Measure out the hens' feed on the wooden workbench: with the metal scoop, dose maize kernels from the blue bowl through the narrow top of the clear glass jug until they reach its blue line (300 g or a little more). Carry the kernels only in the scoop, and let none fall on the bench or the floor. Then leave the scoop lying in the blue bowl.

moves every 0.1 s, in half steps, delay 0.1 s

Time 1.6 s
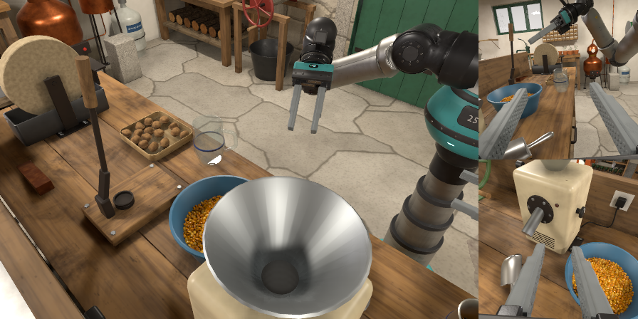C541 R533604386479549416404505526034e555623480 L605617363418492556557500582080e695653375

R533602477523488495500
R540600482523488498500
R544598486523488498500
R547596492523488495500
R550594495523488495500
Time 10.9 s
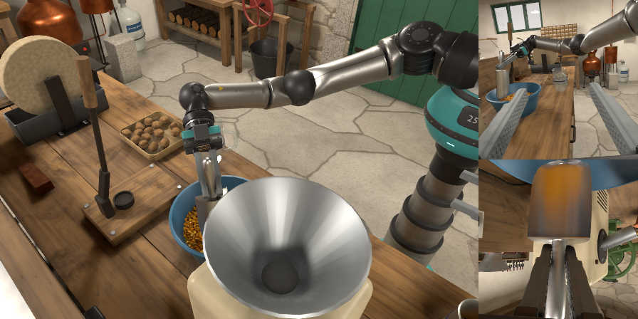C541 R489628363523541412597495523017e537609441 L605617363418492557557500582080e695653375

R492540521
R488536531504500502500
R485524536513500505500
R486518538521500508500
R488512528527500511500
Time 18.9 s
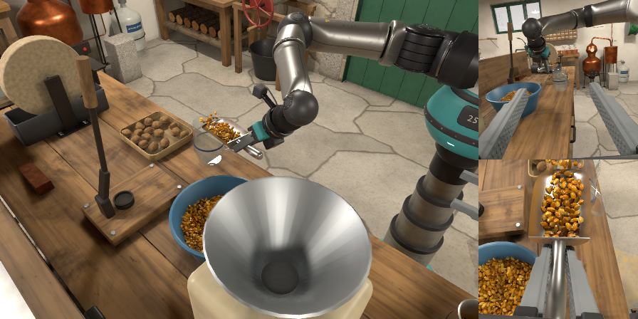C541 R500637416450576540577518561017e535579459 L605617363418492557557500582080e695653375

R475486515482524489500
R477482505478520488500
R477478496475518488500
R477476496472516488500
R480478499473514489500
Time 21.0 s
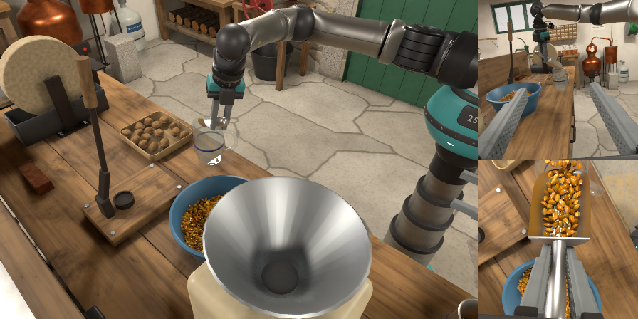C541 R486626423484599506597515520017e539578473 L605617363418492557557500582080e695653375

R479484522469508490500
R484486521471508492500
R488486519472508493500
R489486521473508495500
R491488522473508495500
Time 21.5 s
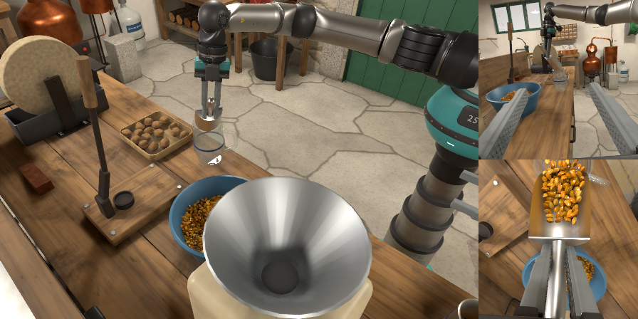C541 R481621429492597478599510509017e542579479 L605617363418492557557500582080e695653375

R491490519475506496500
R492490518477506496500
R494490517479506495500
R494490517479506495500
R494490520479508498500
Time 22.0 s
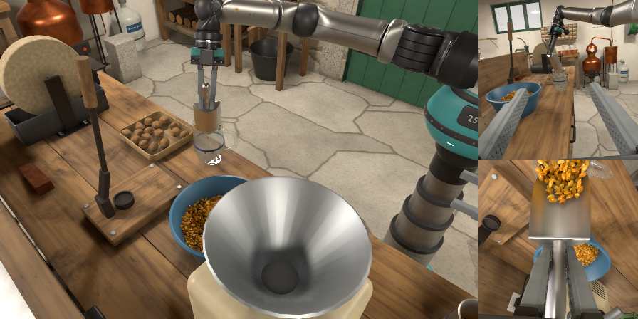C541 R479619433495591458600507501017e544580483 L605617363418492557557500582080e695653375

R494488520479508498500
R495488521479508498500
R496490520479508498500
R496490523477508499500
R495490524476508501500
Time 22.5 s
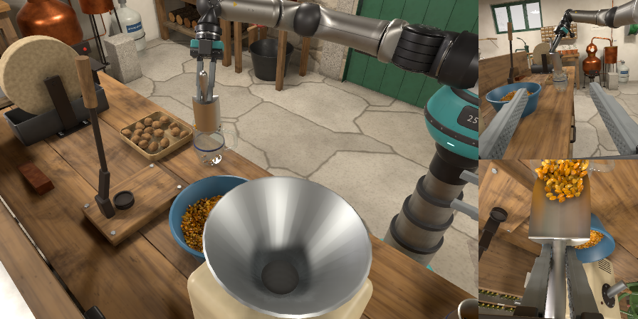C541 R477616439493580441600503492017e547582488 L605617363418492557557500582080e695653375

R496492525477508499500
R498490527475508499500
R499490528475510499500
R499492528473510500500
R500494530472510502500
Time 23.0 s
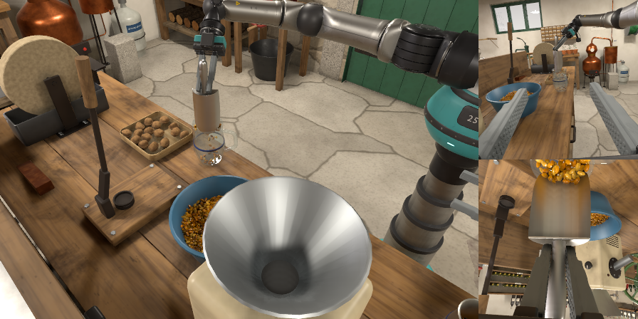C541 R476613446488564424599499484017e551583493 L605617363418492557557500582080e695653375

R502494534469510502500
R504496534469510502500
R505498531469510502500
R506498533467510503500
R506500533469508505500
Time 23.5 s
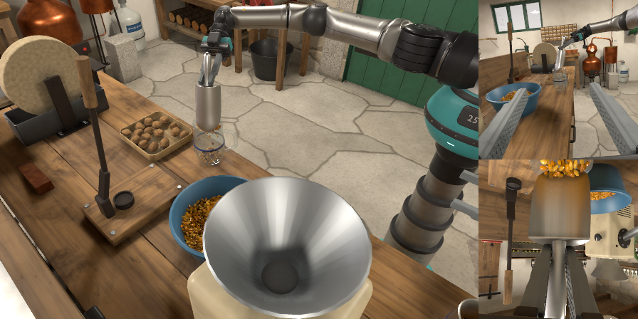C541 R477612456478536409596494474017e557587500 L605617363418492557557500582080e695653375

R505500526476506503500
R502500514483504502500
R503500506
R501500501497500500500
hold
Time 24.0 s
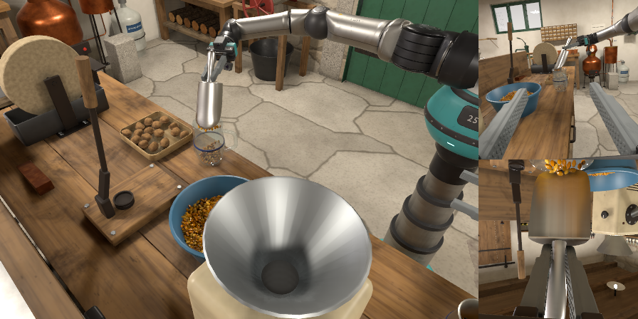C541 R477613461473520406595491471017e558589500 L605617363418492557557500582080e695653375

hold
hold
hold
hold
hold
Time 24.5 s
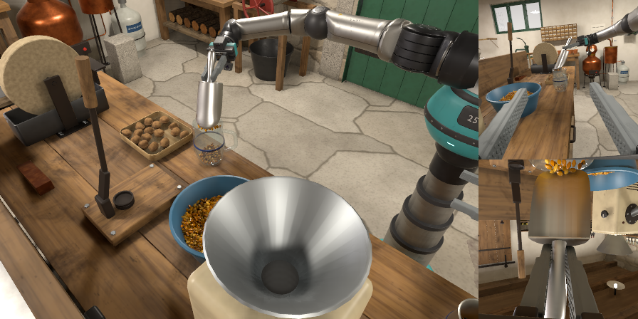C541 R477613461474520406595491471017e558589500 L605617363418492557557500582080e695653375

R499492499503500500500
R497482494506500500500
R497472491511498498500
R498462489516496496500e497492497
R496458484517496498500
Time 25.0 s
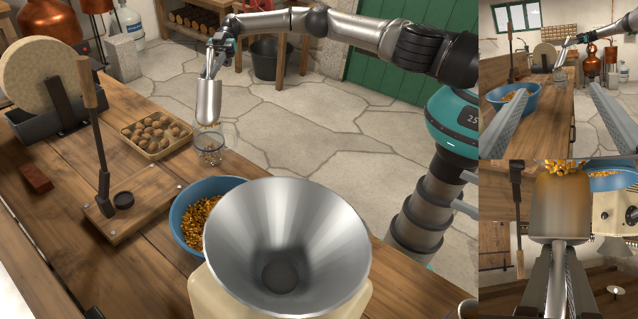C541 R477609460474525407596492471017e558587501 L605617363418492557557500582080e695653375

R495456480517496498500
R503466465514494498500
R509478445510490499500
R518490423506484500500
R525498406503480500500
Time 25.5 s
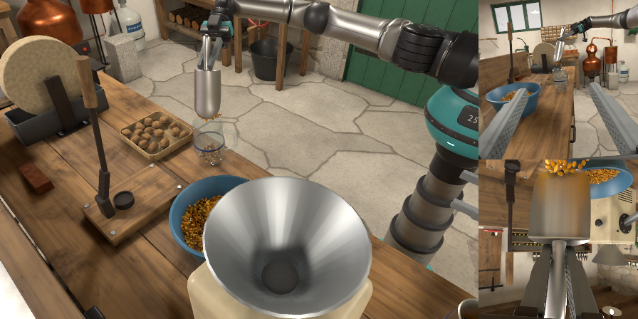C541 R477600451480539410597494476017e557584499 L605617363418492557557500582080e695652375

R526502399503478500500
R529502396501478501500
R528502395501478501500
R528504398503478500500
R529504396503478500500
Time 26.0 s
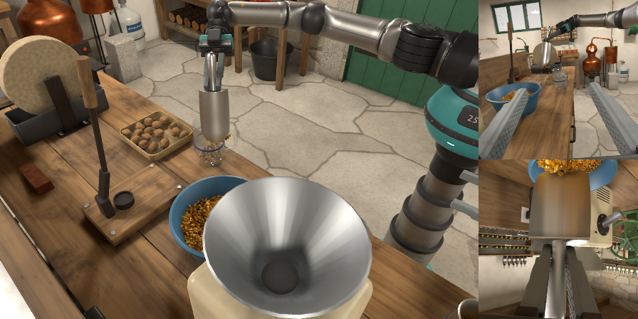C541 R485600423499542409600495496017e552583494 L605617363418492557557500582080e695652375

R529504396501480501500
R529502396501480501500
R528502395503480500500
R528504395503478500500e464488435 Le499500499
R529504396501478501500
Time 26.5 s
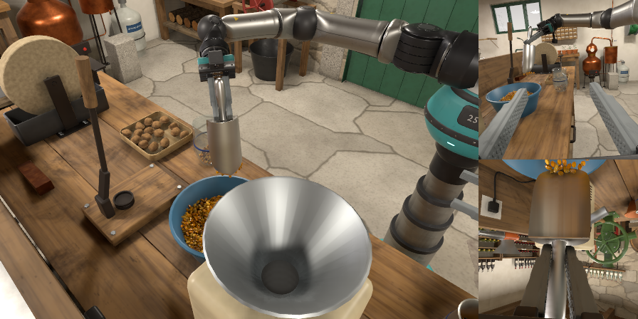C541 R494602394517544412599495516017e542582481 L605617363418492557557500582080e695652375

R526510408503482503500
R524526420501486501500
R515548445500490500500
R508568471
R505580487
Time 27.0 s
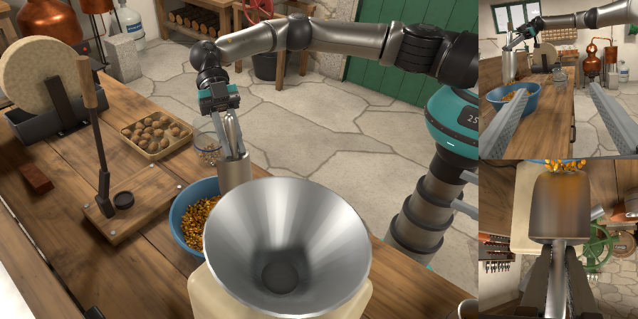C541 R501611370531546417594495533017e535583463 L605617363418492557557500582080e695653375

R504584493497500500500
R499576499
R494568508
R489556518500500500500
R486544526
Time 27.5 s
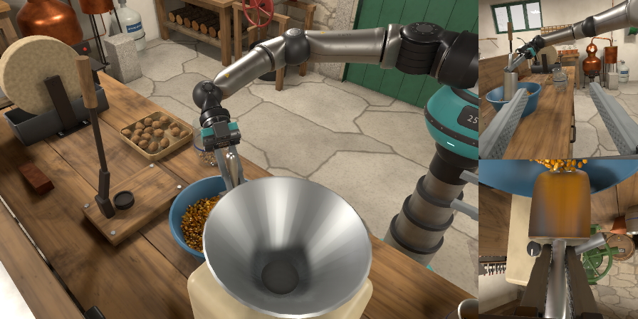C541 R501632371532544416594495533017e535591461 L605617363418492557557500582080e695653375

R483532532506500503500
R482526536515500508500
R483518532525500512500
R488512522531500515500
R494508511533500518500
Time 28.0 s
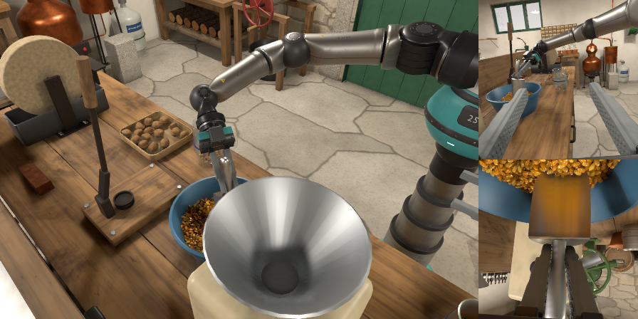C541 R497638378529552420594497533017e535591461 L605617363418492557557500582080e695653375

R497508503533498518500
R500510494532492520500
R505510487532488520500
R508512485532486520500
R506514486530484521500
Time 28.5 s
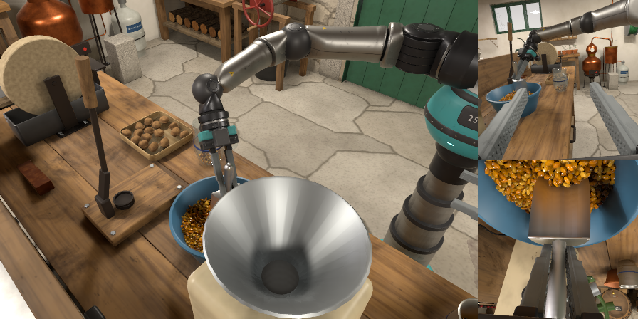C541 R497640377522577440592504538017e534584458 L605617363418492557557500582080e695653375

R508514485530484521500
R509516486529486522500e497472462
R509516486527486524500
R510516488526484525500
R512520489525484526500
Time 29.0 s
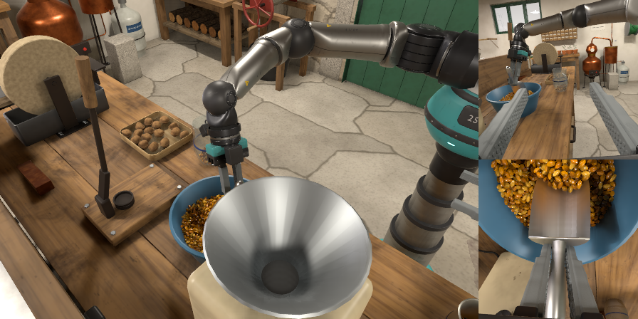C541 R500645373510594468583509555017e533577446 L605617363418492557557500582080e695652375

R510522490525484526500
R509520492525484526500
R509516492525484526500
R509512495522482526500
R507510496519480526500
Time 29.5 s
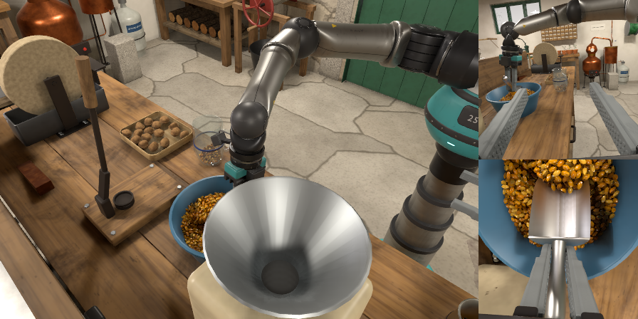C541 R504650370490599490571514570017e534574438 L605617363418492557557500582080e695653375

R506508497517480527500
R504506499517482527500
R506500500517484527500
R508494500517484530500
R508490500517484530500e503500483
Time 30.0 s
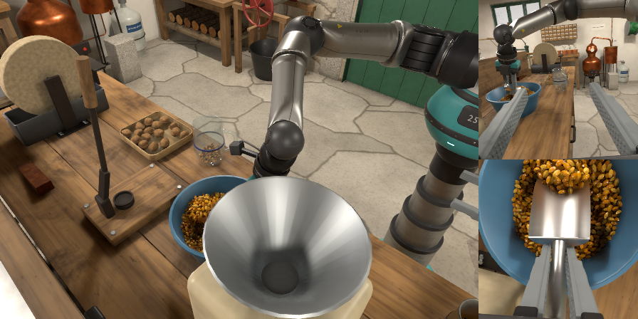C541 R505652370468595501555517582017e535572433 L605617363418492557557500582080e695652375

R507488499515484530500e503500483
R506488500515486530500e505498479
R506484500514488533500e504506480
R507486502514490533500e502516482
R507486502513492534500e502518482
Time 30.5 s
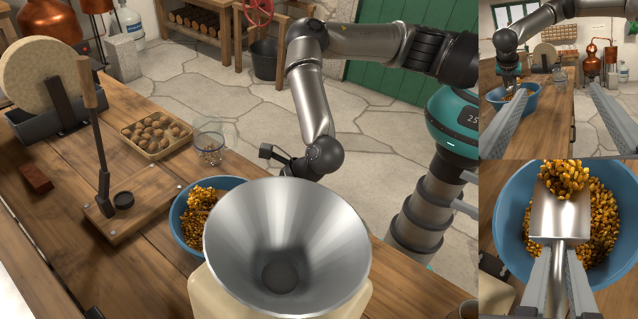C541 R507649370438578507535519592017e536572427 L605617363418492557557500582080e695653375

R506484503511492536500
R506482503511494536500
R503482506511494536500
R500482506511494536500
R497480506512494533500
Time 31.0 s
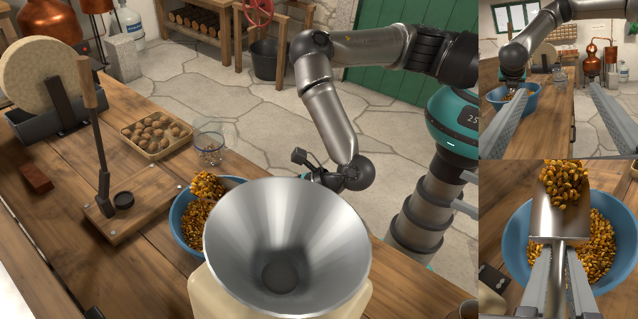C541 R508644371415553508521519596017e538575419 L605617363418492557557500582080e695653375

R500484503510494531500
R520504498505496520500
R537520493
R503500500501500501500
R467478509
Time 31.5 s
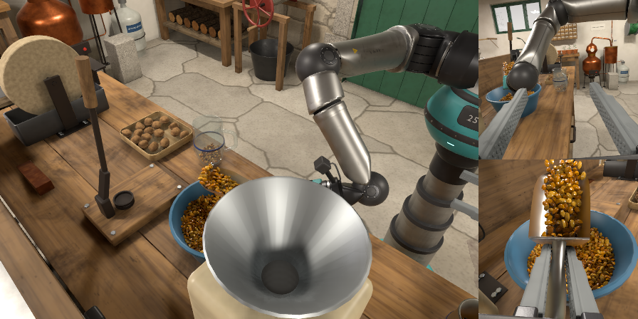C541 R512644371407536507514517597017e541579413 L605617363418492557557500582080e695653375

R490494504
R536522491
R537520487e512518472
R513506496e508504485
Re503496494
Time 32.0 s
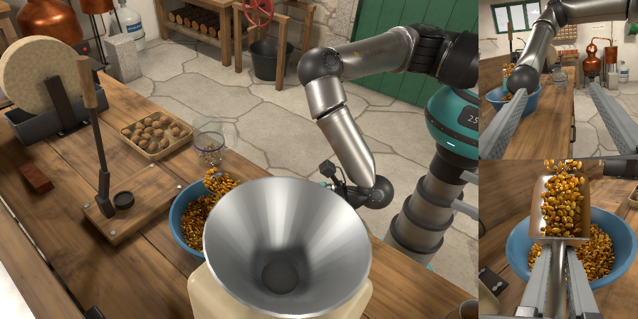C541 R514645370407536508514517598017e542580411 L605617363418492557557500582080e695652375

hold
hold
hold
R500498500499500496500
R501496499497502491500
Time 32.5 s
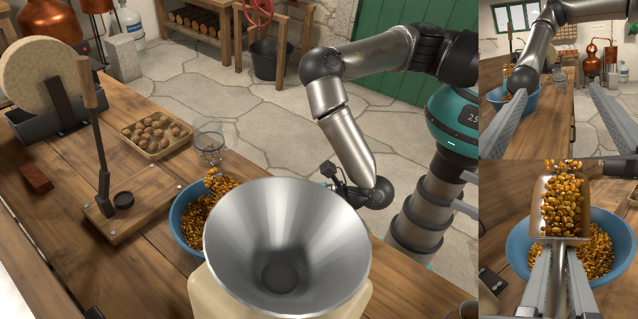C541 R514645371407536508514517598017e542579411 L605617363418492557557500582080e695652375

R500494500496502484500
R499492499494502476500
R497488497491504470500
R496486498490506469500
R493486504490506469500
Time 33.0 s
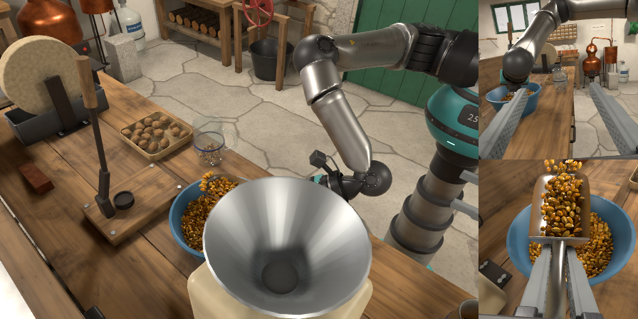C541 R514644370416553508520518596017e539575418 L605617363418492557557500582080e695652375

R490486515493508471500
R488488534494516479500
R485488552495522486500
R482490572497528494500
R479492586500532497500
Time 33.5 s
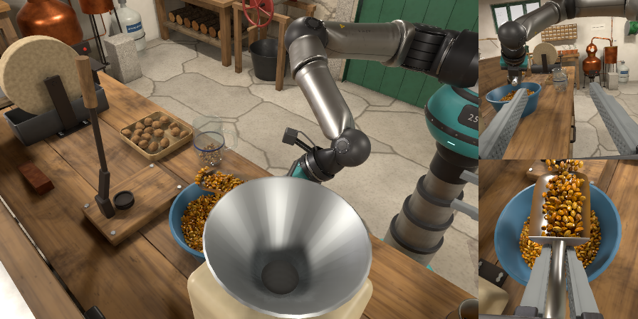C541 R511640377433573513537518591017e535571431 L605617363418492557557500582080e695652375

R477492593501536499500e495496554
R475492594501536499500e498496554
R474492595501534499500e499500558
R470492597501534499500
R470492591499534499500
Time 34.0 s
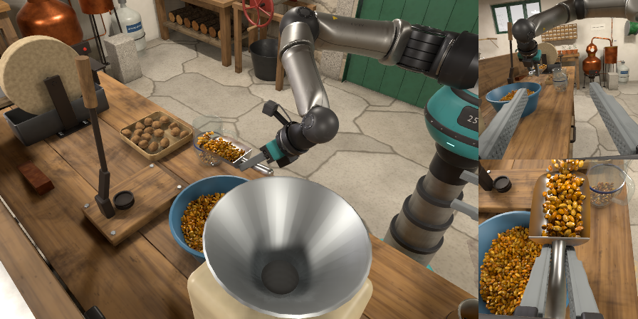C541 R503638402442574533565517574017e534571447 L605617363418492557557500582080e695653375

R470492580497532497500
R471490557492528494500
R472488534485526490500
R473486512481524488500
R475484499476520486500
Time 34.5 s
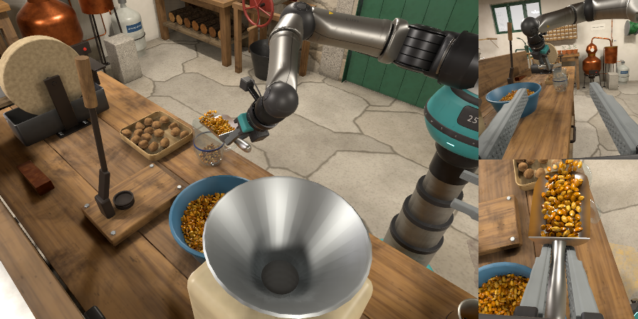C541 R495635421458580543584517551017e535573460 L605617363418492557557500582080e695653375

R477480496474516486500
R479478501472516488500
R480478505471514489500
R481478506471512489500
R483480514471512489500
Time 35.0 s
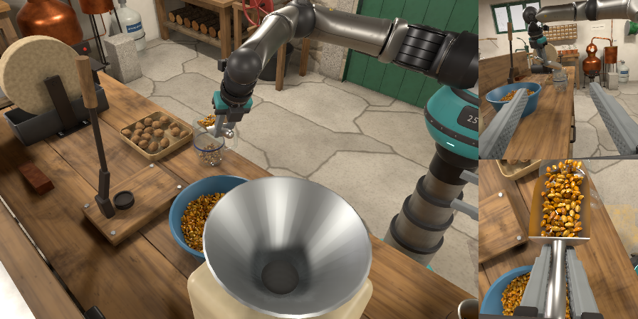C541 R488630421476594526594515532017e537573465 L605617363418492557557500582080e695653375

R482480516468512489500
R484482518466510490500
R485482519468508492500
R488484522471508492500
R488486522471508492500
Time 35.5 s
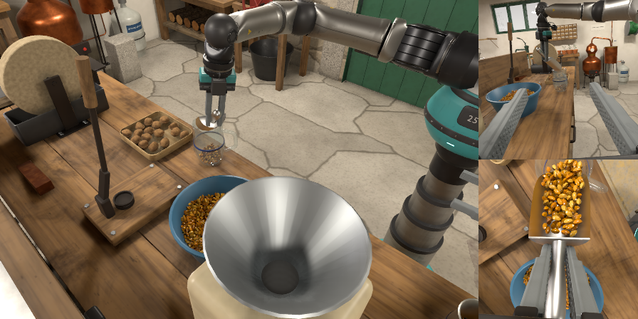C541 R483625425488599497598512517017e539575474 L605617363418492557557500582080e695653375

R488486522472508493500
R489488521473508495500
R491488519473508495500
R491488519476506495500
R492490518477506496500
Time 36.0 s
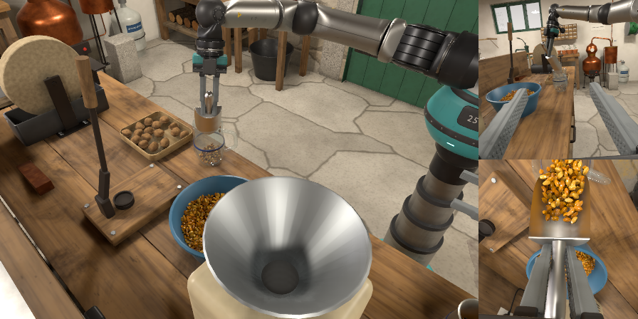C541 R480621431494595471599509507017e542578481 L605617363418492557557500582080e695653375

R494492517479506495500
R492490518480506496500
R494490520479508498500
R496490520479508498500
R495490521479508498500
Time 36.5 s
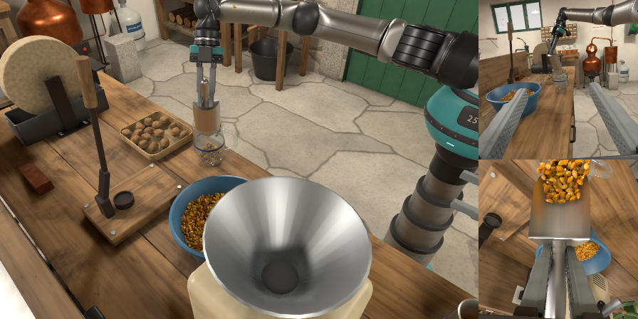C541 R478618436495587452600505499017e545580485 L605617363418492557557500582080e695653375

R494490520479508498500
R495490521479508498500
R496490525477508499500
R496490525476508501500
R498490527475508499500
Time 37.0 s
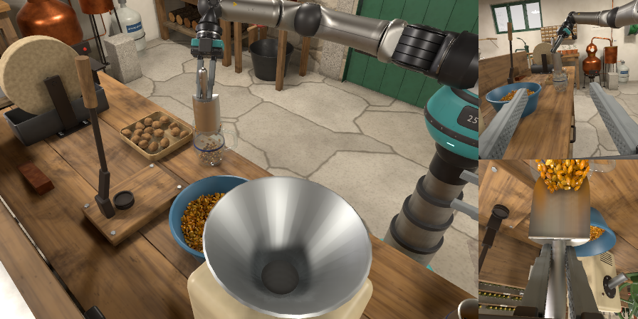C541 R476616442492575435600502490017e548582489 L605617363418492557557500582080e695653375

R498492527475508499500
R499492528475510499500
R499494531473510500500
R502496531472510502500
R503496533469510502500
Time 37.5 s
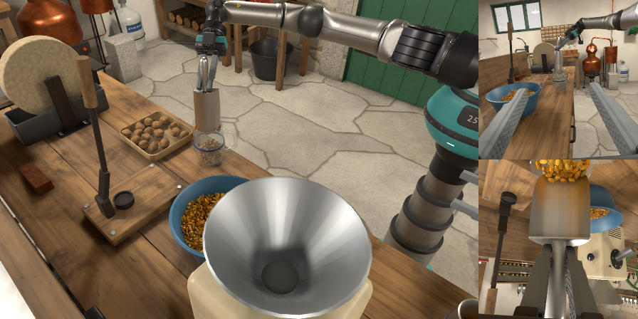C541 R476613451485554417598498481017e553586496 L605617363418492557557500582080e695653375

R504496534467510503500
R504498534467510503500
R505500531470508503500
R505500528473506503500e507522502
R505500520480506502500e505520506
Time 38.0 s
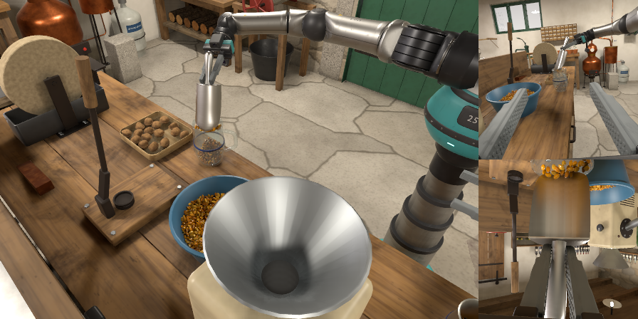C541 R477613459477530407596493474017e556590499 L605617363418492557557500582080e695653375

R502500511489504502500
hold
R500500500
hold
hold
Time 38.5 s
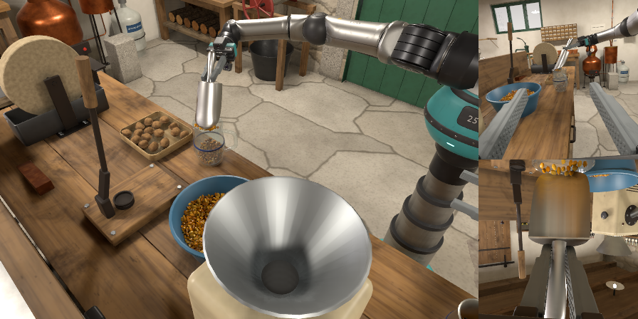C541 R477613462474520406596492471017e557592499 L605617363418492557557500582080e695653375

hold
R500498500497500500500
hold
hold
hold
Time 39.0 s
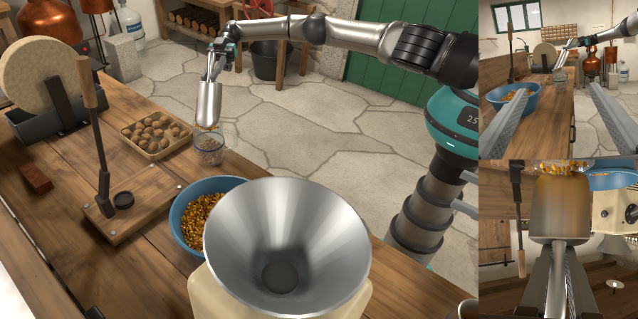C541 R477613462474519406596492472017e557592499 L605617363418492557557500582080e695653375

hold
hold
hold
hold
hold
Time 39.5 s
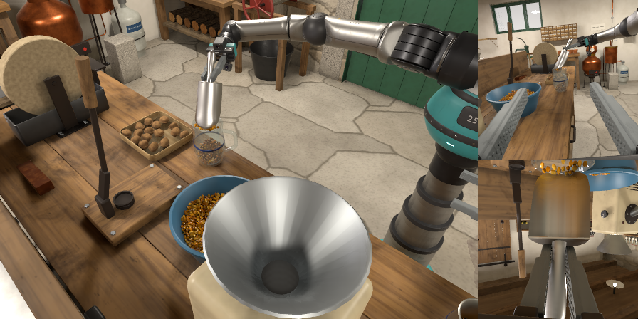C541 R477613462474519406596492472017e557592499 L605617363418492557557500582080e695653375

hold
hold
hold
R500494497503498500500
R500484494507498499500
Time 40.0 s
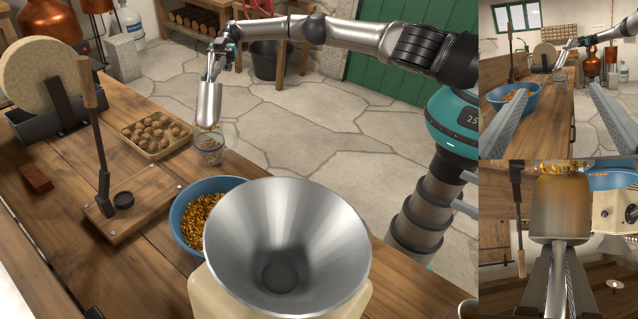C541 R477613462474519406596492472017e557592499 L605617363418492557557500582080e695653375

R498472489511498498500
R498462486514498498500
R498456483516498496500
R496458481516498496500
R498464466514496498500
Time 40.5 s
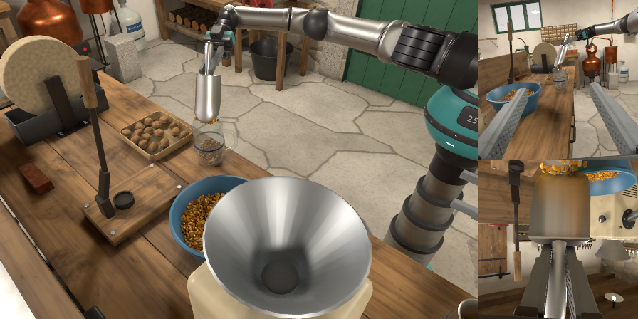C541 R476604458476533409596493473017e557588499 L605617363418492557557500582080e695653375

R502474446513492499500
R507488422508490500500
R509498404503488500500
R511504397501486501500
R512504393501484501500
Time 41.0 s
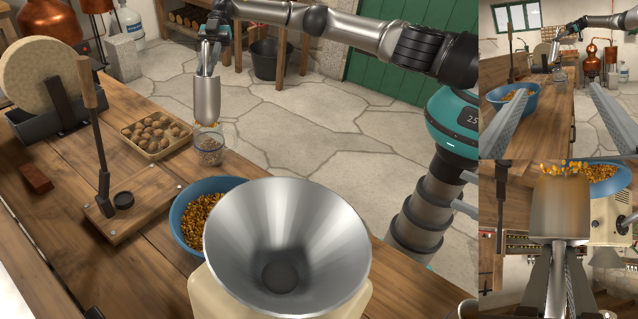C541 R478600439485541410598494481017e554586497 L605617363418492557557500582080e695653375

R514504394503484500500
R514504394503484500500
R512504393503486500500
R512506393503486500500
R512504393501486501500e468482445
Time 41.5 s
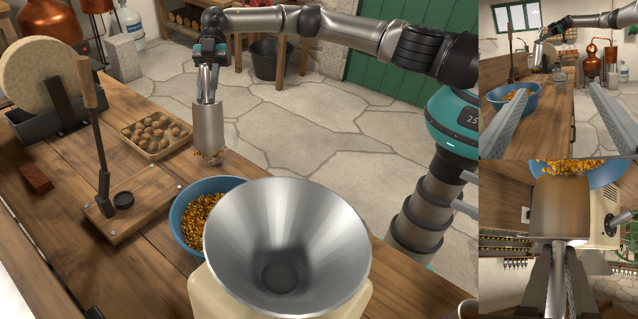C541 R482602409498543410600495496017e545582486 L605617363418492557557500582080e695653375

R512504393501486501500e465478439
R514504394503486500500
R513508397503486500500
R512522407501486501500
R511540424501488501500
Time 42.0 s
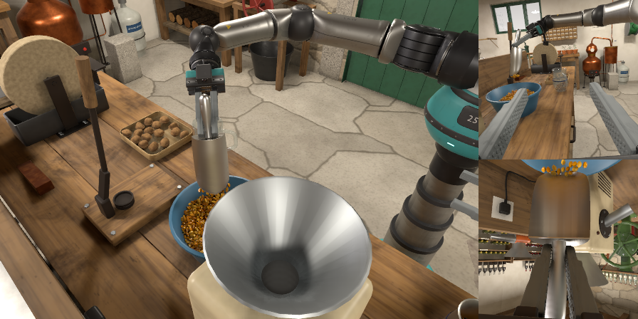C541 R486605379511545411599495510017e537579467 L605617363418492557557500582080e695653375

R512562442499490501500
R510576455499492501500
R508582465500492500500
R508580471499492499500
R503568489497496500500
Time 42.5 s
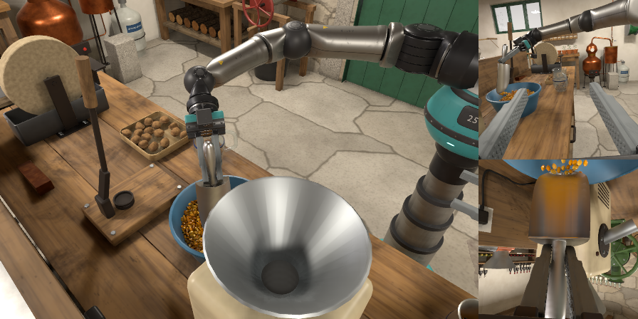C541 R489622366519545413598495519017e534585456 L605617363418492557557500582080e695653375

R495556510499498501500
R489544524
R488536528504498502500
R488526534513496505500
R487518536520496506500
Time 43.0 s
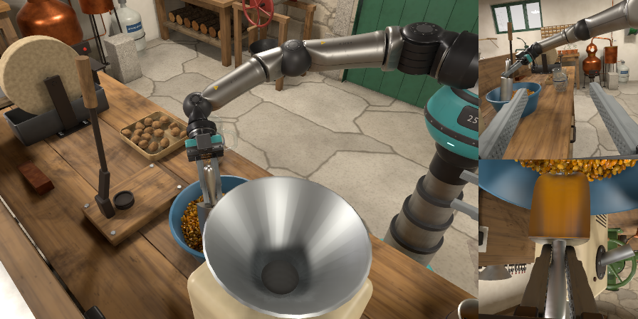C541 R488637369522545413597496522017e534592450 L605617363418492557557500582080e695653375

R488512528527492511500
R492510515529488514500
R496506504531488515500
R500506500532488517500
R506508495532486520500
